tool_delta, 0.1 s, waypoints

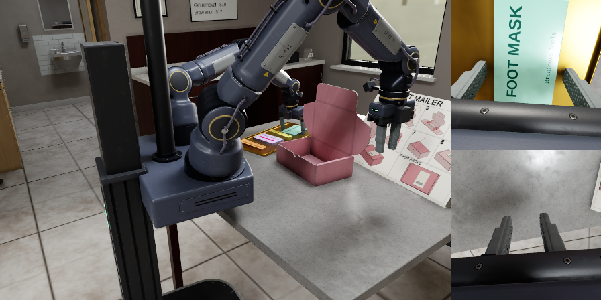R 412 342 843, 0 100 0, 91 0 42, 35. L 301 527 1546, 13 98 15, 74 1 -68, 100. Base. Camera 545, -1 37 93, 100 4 0

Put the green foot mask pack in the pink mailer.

R500500500500500500500 L501500499500500500478 B500500500
